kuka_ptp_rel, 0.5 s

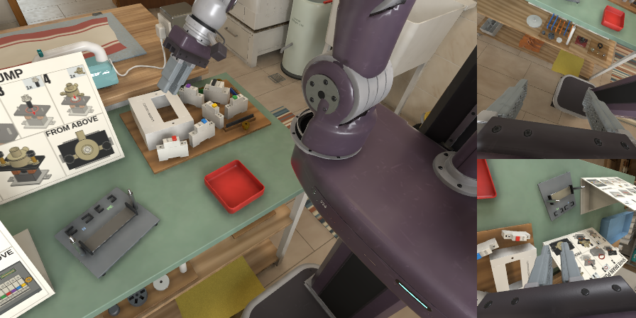R joints 87 2 46 100 58 46 -51, 214 -511 1080, 61 -1 -79, 79 14 60, 18. L joints 34 28 13 130 55 44 17, 313 209 1030, 9 -63 -77, -98 -20 6, 94. Torso joints 805. Base. Camera 430 30 1489, -41 -52 -75, -82 57 5

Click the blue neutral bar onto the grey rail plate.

R: PTP_REL {A1 10.47, A2 13.11, A3 -4.70, A4 -9.09, A5 -16.72, A6 -10.00, A7 9.04}
